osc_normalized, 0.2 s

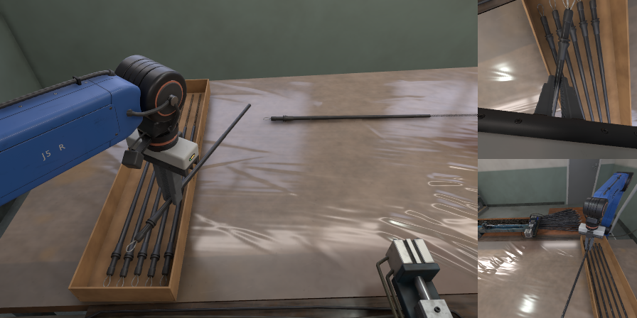R 806 -448 116, 4 8 -100, 45 89 9, 13. Camera 363 -618 634, 73 3 -68, -1 -100 -5

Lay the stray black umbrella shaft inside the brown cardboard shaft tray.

[0.056, 0.274, -0.019, 0.011, -0.011, 0.230, 1.00]
